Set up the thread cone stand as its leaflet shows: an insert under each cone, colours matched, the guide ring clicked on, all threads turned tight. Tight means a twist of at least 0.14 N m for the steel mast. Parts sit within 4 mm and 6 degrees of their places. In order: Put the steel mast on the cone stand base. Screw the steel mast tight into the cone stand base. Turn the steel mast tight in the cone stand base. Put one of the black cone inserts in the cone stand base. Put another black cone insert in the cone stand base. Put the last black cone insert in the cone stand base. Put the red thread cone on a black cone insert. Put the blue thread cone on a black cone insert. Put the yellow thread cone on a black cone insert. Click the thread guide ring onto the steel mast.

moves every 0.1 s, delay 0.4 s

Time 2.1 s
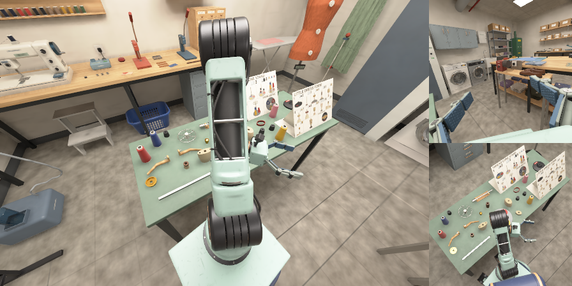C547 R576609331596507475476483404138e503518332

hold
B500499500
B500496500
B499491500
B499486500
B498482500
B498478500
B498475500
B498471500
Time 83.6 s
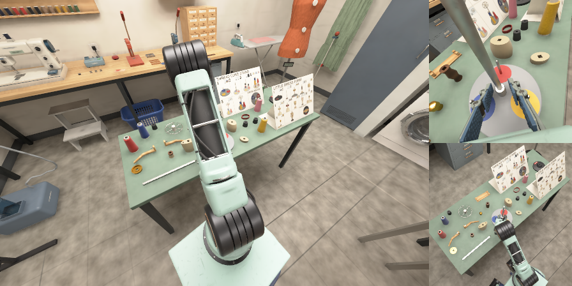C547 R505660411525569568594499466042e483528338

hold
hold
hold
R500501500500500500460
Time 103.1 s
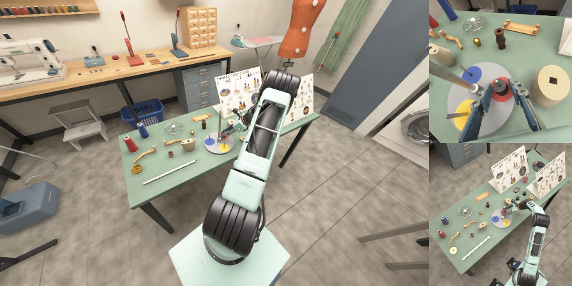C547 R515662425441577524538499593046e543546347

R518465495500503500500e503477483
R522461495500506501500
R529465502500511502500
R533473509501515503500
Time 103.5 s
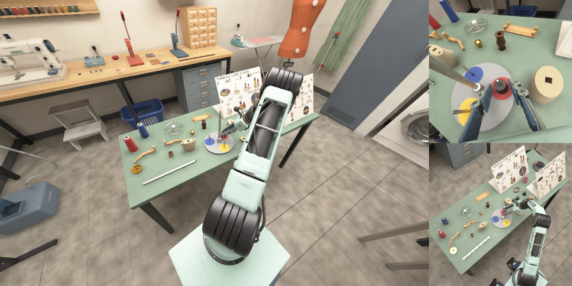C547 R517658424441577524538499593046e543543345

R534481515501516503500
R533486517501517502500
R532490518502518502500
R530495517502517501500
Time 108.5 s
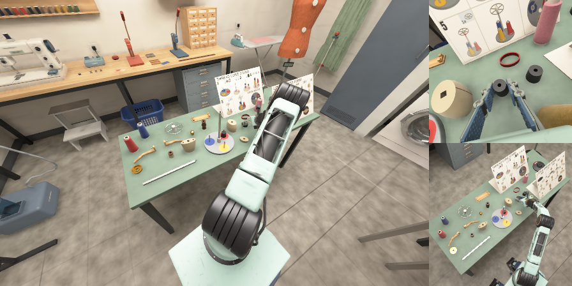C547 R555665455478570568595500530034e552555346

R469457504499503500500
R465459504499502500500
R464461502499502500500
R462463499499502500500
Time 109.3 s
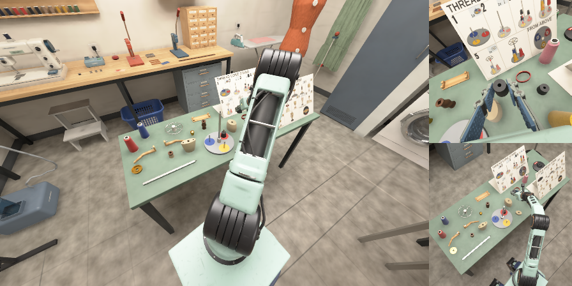C547 R538633456482571568597500525034e533531340

R457483474500506500500
R457488470500507500500
R460494467500508500500
R461499463500508500500
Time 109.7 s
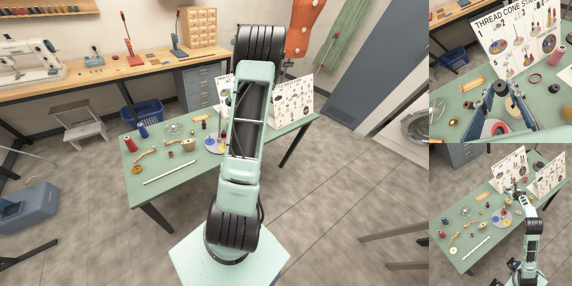C547 R520619452486571569598500520034e518519333

R465507460500509500500
R470514459500509500500
R478525460500510500500
R488534462500511500500
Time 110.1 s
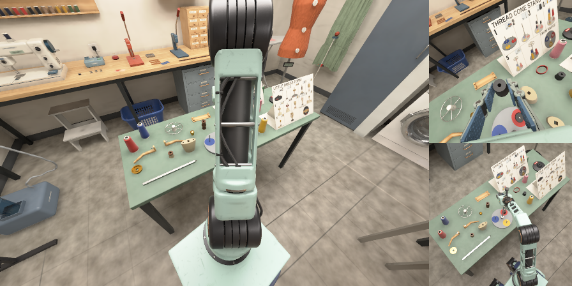C547 R501613440494571571600500509034e506510321

R498541469499510500500
R507543478499509500500
R507541486499507500500
R503534494499504500500
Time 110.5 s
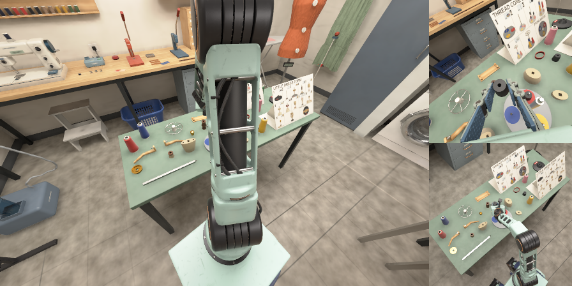C547 R488618422504570571600500494034e503506314

R501524498499502500500
R501515500
R500507500
hold
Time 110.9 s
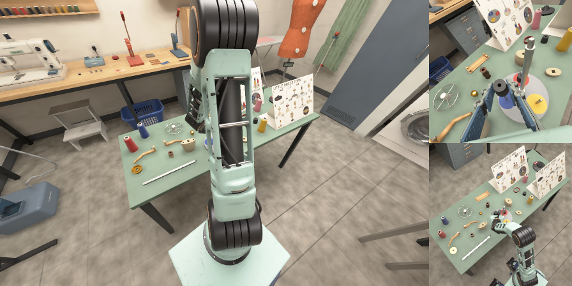C547 R489638411514570570598500480034e501513326

hold
hold
R500500500
hold
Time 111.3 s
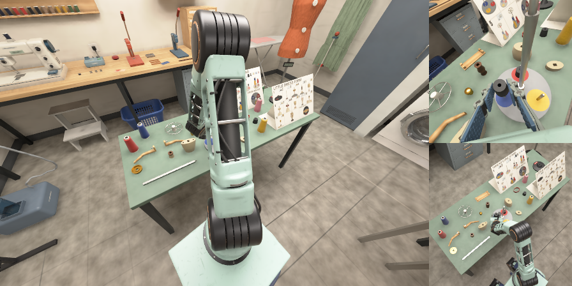C547 R490644411515571569598500479034e500516329

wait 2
R499500499
R499502499500500501500
R499505500
R500510500
R500514500
R500518500
R500522500
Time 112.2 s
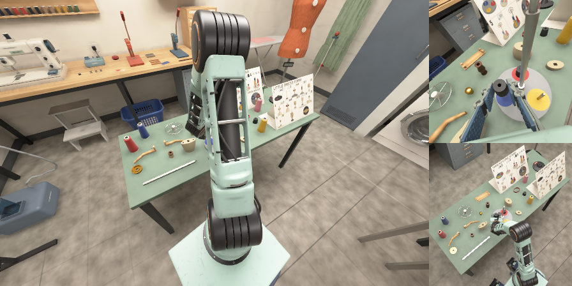C547 R489644411515571569598500479034e501516329

R500525500
R500525500
R500521500
R500515500
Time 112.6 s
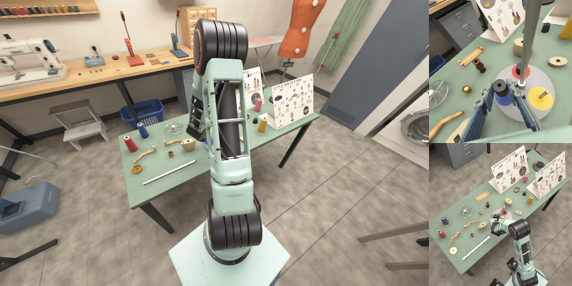C547 R489650411514571569598501479034e501520334

R500508500
hold
hold
hold
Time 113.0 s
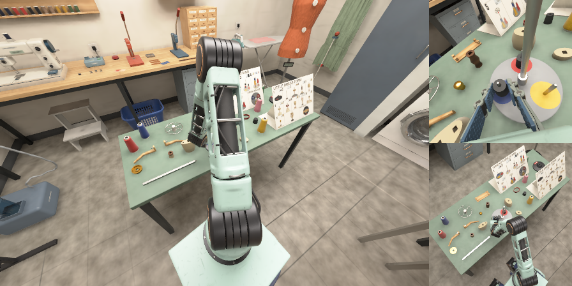C547 R489660411515571569598501479034e500528342

R500500500500500500512
hold
hold
hold
hold
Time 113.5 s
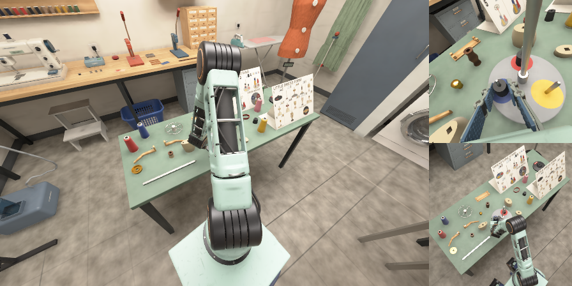C547 R489662411514571569598501479034e500530343

hold
R499494497
R498488493
R497478487
R497470483500501500514
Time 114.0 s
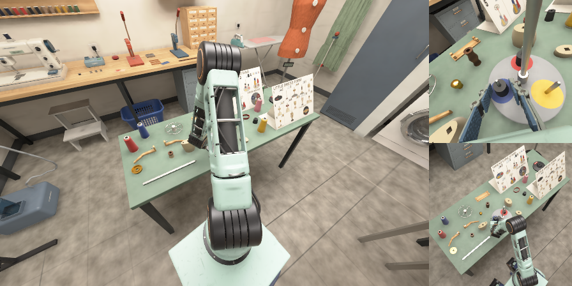C547 R489662411514571569598501479047e500530343

R499461482500505500500
R502455484500509499500
R507456492500514499500
R512459501501518499500
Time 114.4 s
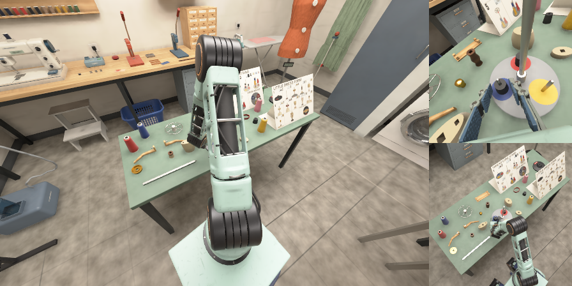C547 R489657408514571569598501479047e500525339

R515462508501519499500
R518464511501519499500
R524466515500519499500
R528468521501519499500
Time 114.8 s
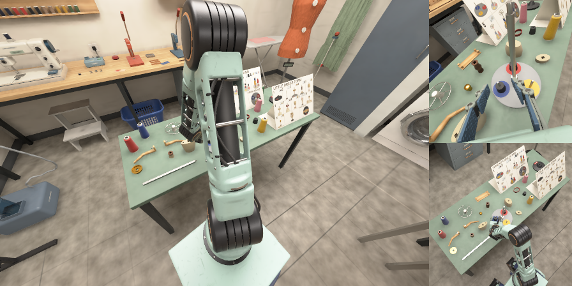C547 R490639401523570567594501467061e497511322

R533474527501517499500
R537479532501514499500e509509517
R539485535501511499500e511511520
R540491536501508498500
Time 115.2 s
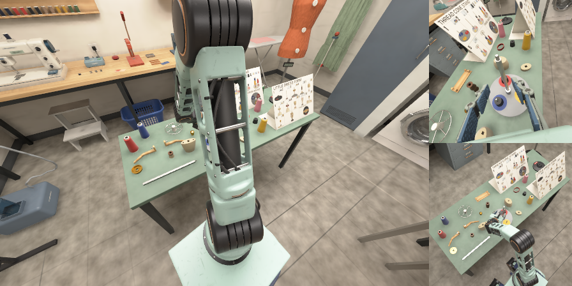C547 R499621407544569557579500439061e498508316

R540496538502506498500
R540499538502504499500
R540502538501502499500
R541505538
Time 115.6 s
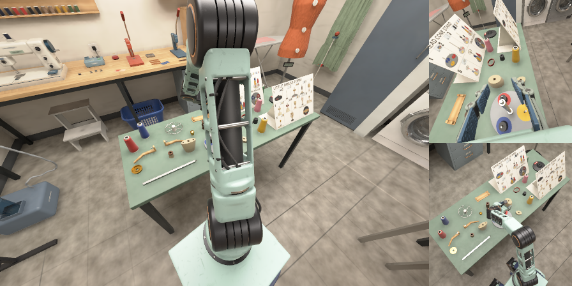C547 R513613419554569549567500425061e501510321

R540510537
R540514534502498500500
R539519531502496500500e521522520
R539525527501494500500
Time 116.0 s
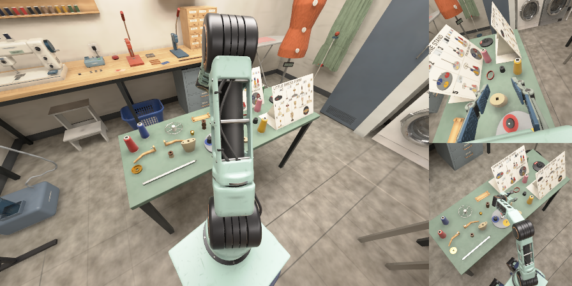C547 R533612438559567545561499421061e507520335

R537533521500492501500
R533538514499491502500
R530543507498490502500
R526545503499491502500
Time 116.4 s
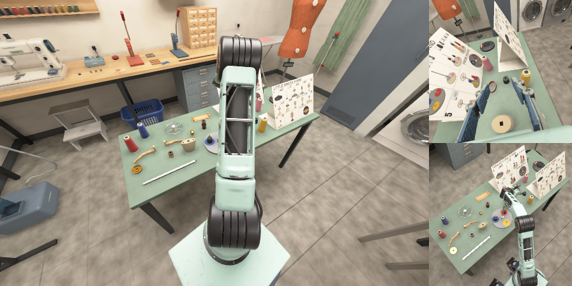C547 R548618451558567546562500422061e513528342

R517540503499494502500
R510533505
R506524506
R503516504
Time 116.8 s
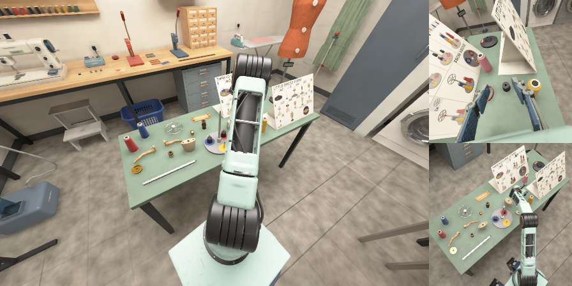C547 R564634458551569551571499429061e523538349

R501506502
R500502500
hold
hold
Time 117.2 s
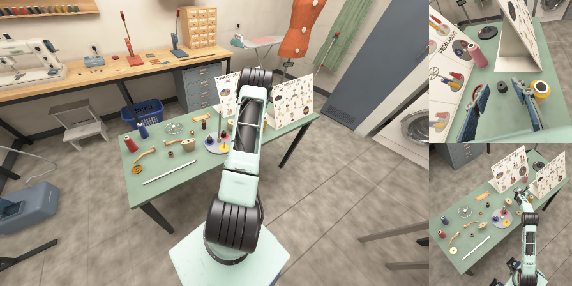C547 R570649460547571552574500433061e527547353

hold
R501505502500501500500
R502511504
R504520507
R506525508
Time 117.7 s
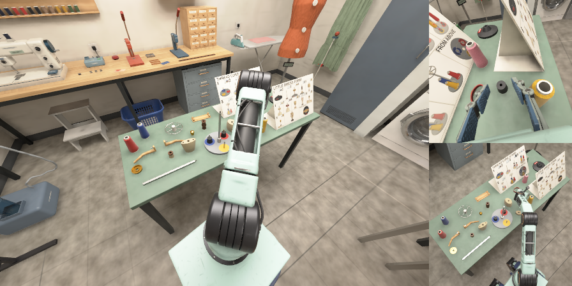C547 R570650460547571553574500433061e527548354

R507526508
R506522507
R504514505e504515504
R502508503e504509502
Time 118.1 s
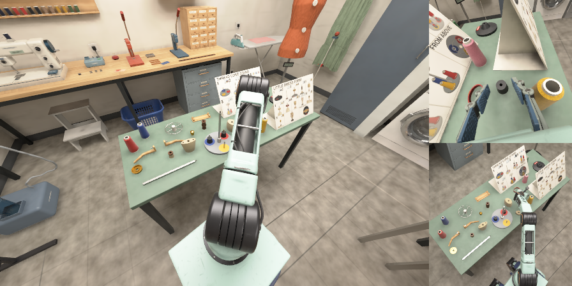C547 R571657463548571552574500432061e527553356

R502504501
hold
R500500500
hold
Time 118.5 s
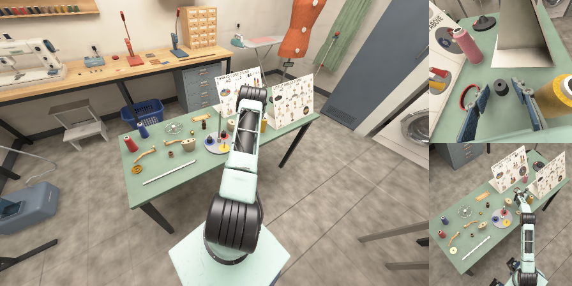C547 R573665465548571552574500432061e529563359

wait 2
R500500500500500500460
R500500500500500500460
R500500500500500500460
R500500500500500500460
R500500500500500500464
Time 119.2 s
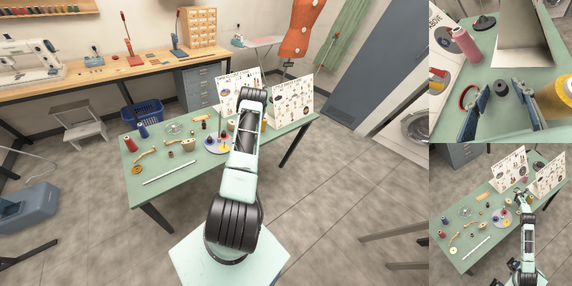C547 R574666465548571552574500433060e529564359

hold
hold
hold
hold
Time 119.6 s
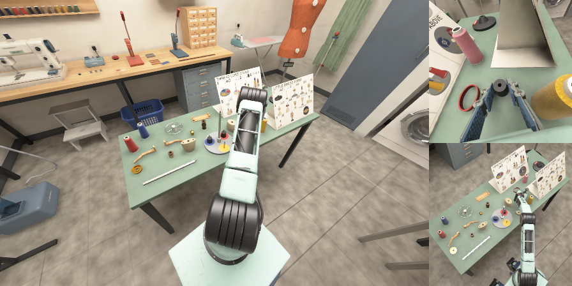C547 R574666465548571552574500433035e529564359

hold
R500495500
R500487500
R500475500500499500500
R500466499500496500500
R497460494500490500500
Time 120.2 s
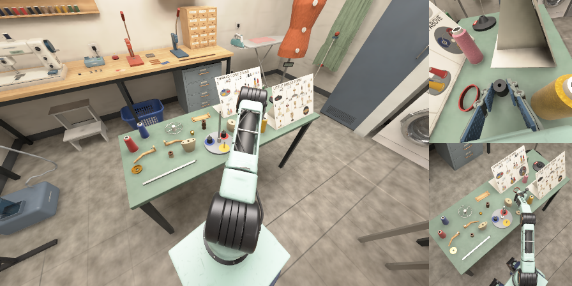C547 R574665465548571552574500433034e529564359

R494458489500484500500
R491458483500482500500
R487460479500481501500
R481466473499482500500
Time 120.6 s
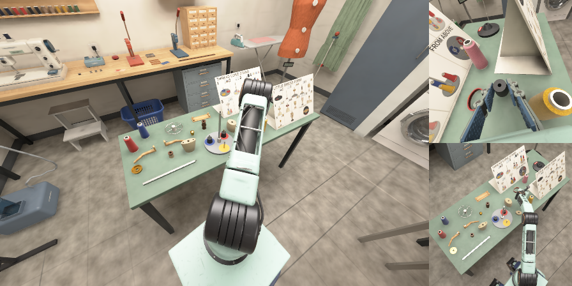C547 R573654465545570555577500436034e530556356

R476473469499483500500
R477484472499487501500e474472482
R481491477499491501500e467481491
R481494478499493500500e475484490
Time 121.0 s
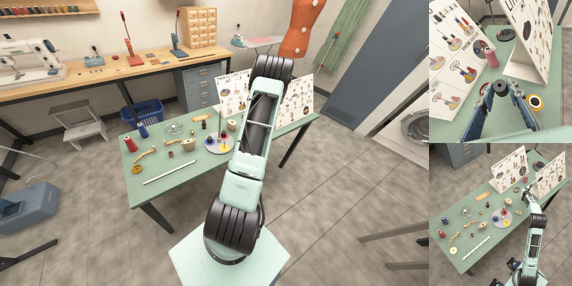C547 R569635457529570565591500459034e533536345

R475494470499491500500e479481484
R467494463499488500500e481479478
R462496460499488500500e485479475
R462499460499488501500
